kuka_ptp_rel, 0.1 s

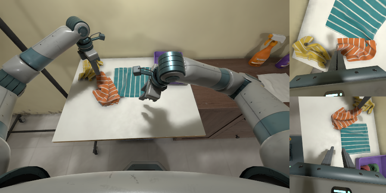R joints 59 23 -67 134 55 -99 16, 470 9 956, 27 32 -91, 95 -21 21, 34. L joints 64 39 -60 92 69 -102 -6, 654 275 908, 1 0 -100, -77 -63 -1, 2. Torso joints 733. Base. Head 0 56. Camera 127 1 1446, 56 0 -83, 0 -100 0

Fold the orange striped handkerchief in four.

L: PTP_REL {A1 0.71, A2 1.54, A3 -0.84, A4 1.32, A5 1.41, A6 0.17, A7 2.62}
L: GRIP(0.0)
